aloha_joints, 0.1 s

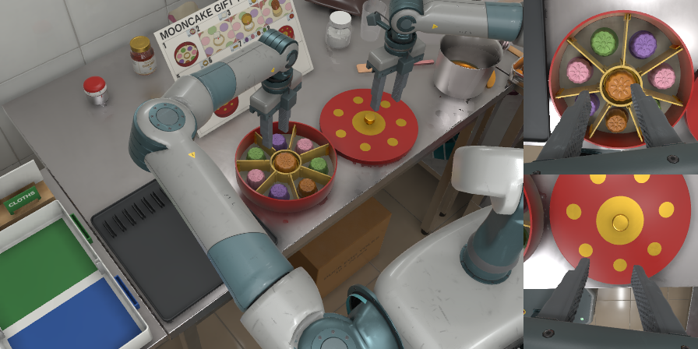R joints 97 51 -94 104 -85 91 -127, 595 -303 152, -1 0 -100, 0 -100 0, 54. L joints 103 12 -105 85 -77 79 -88, 638 -12 145, 1 -1 -100, 38 -93 1, 52. Torso joints 708. Camera -117 444 1159, 53 -29 -80, -49 -87 0
[1.796, 0.201, -1.826, 1.475, -1.335, 1.374, -1.530, 0.40, 1.694, 0.888, -1.636, 1.814, -1.481, 1.584, -2.218, 0.42, 0.708]

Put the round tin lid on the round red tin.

[1.815, 0.368, -1.843, 1.630, -1.352, 1.371, -1.546, 0.40, 1.611, 0.837, -1.666, 1.676, -1.555, 1.500, -2.304, 0.42, 0.708]
